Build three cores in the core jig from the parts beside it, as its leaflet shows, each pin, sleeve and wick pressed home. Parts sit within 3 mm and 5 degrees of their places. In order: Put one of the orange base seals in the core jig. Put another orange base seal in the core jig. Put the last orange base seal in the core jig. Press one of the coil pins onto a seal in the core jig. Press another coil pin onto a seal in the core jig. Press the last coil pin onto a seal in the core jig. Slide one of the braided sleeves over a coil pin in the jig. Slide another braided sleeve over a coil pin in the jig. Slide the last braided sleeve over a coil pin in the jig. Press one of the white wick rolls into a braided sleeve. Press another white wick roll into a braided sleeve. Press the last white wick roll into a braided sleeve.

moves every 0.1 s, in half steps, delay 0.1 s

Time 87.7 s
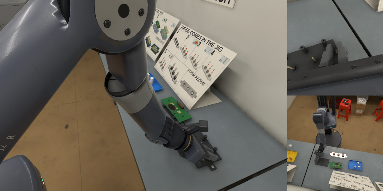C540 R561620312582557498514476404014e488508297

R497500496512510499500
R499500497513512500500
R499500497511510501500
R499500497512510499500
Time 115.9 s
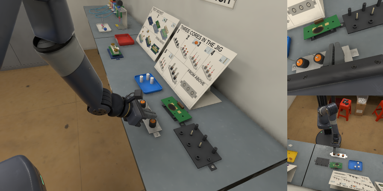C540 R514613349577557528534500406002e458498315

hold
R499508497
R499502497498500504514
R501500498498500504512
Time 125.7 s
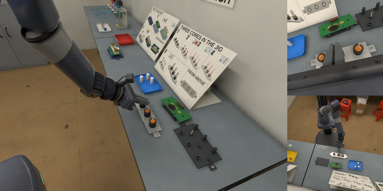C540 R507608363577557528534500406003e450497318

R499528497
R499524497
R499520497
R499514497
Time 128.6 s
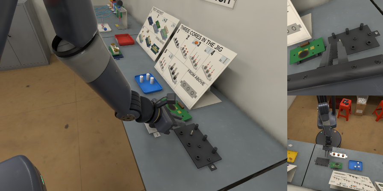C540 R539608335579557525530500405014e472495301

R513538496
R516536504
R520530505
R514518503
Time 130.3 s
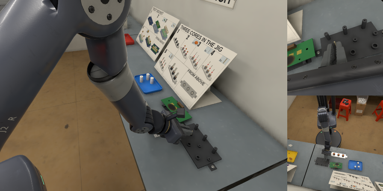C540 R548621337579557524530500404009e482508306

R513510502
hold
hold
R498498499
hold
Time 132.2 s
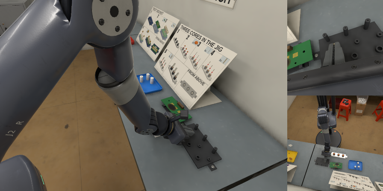C540 R549623337579557524530500404002e483510306

hold
hold
hold
R501470498
R498440499
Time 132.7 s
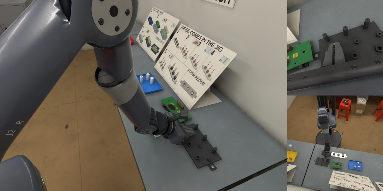C540 R550620338579557524529500404003e482508305

R492422503
R483418512
R460432531500498500500
R437456551
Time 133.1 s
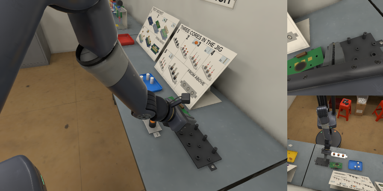C540 R545604341579557524530500404003e472495302

R421476564500498500500
R419490564500496500500
R419494564
R419494564500498500500
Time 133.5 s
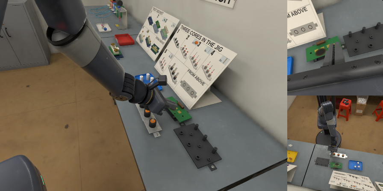C540 R528601355578557526532499405003e460493309

R418494566500498500500
R420496565500496500500
R422498562
R431502553502498501500
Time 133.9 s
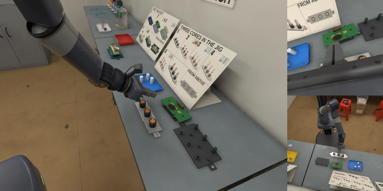C540 R510600370578557527533499406003e448494316

R449510539
R467518526500498500500
R483512512
hold
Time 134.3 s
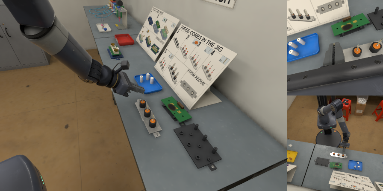C540 R502603377578557528534499406003e444497320

R501498498
hold
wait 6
R502502496
R502508496
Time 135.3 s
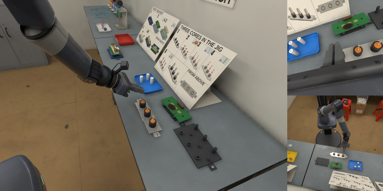C540 R502603377578557528534499406003e444497320

R501512498
R501514498
R499522497
R499530497
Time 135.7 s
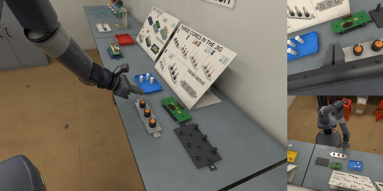C540 R502607377578557528534499406003e444500323

R499530497
R499528497
R499522497
R499516497
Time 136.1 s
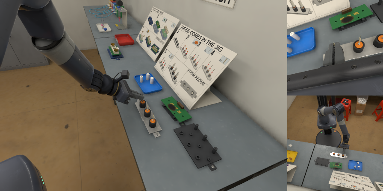C540 R502613377578556528534499406003e445504326

R499512497
hold
hold
R500506496
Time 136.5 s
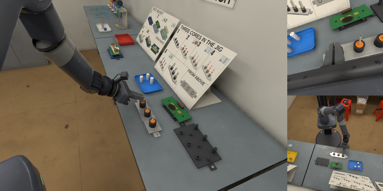C540 R502613377579555528534500406003e445505326

R500502496498500504514
R502500496498500504511
hold
hold
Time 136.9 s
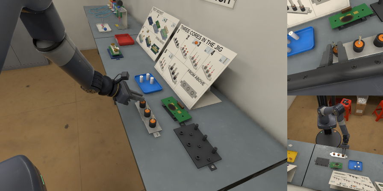C540 R502614377578557528534499406014e445504326

hold
R499498497
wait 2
R484480492
R470464487
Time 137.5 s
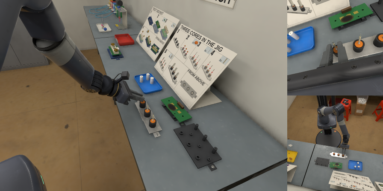C540 R501612376578557528534499406014e444503325

R475462492
R489468504502500501514
R499476529
R501482556501498498500
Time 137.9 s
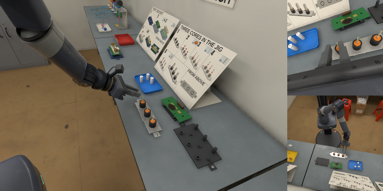C540 R497605378577557528534500406028e441498322

R503490580
R505494594501498498500
R504498600501496498500
R504498600501496498500
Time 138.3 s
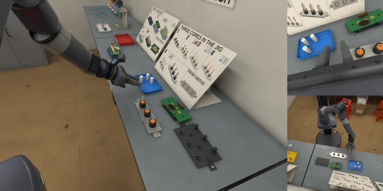C540 R498604398578555530536499407028e440506329

R503498597501496498500
R502500595
R502510586504496497500
R504520578
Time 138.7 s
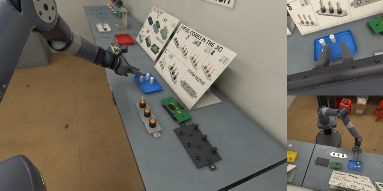C540 R499605420578554532538500408028e440520336

R504530551
R501532525
R499520506
hold
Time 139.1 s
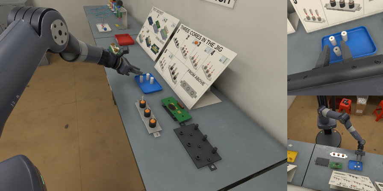C540 R499611428578553533539500408028e440531340

hold
hold
R508518502
R514536507499500502500
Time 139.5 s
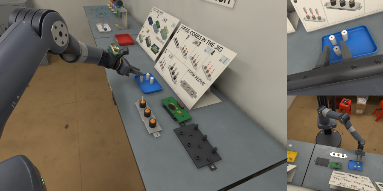C540 R500612428578553533539500408028e440533341

R513540506
R506530501
R502518496
hold
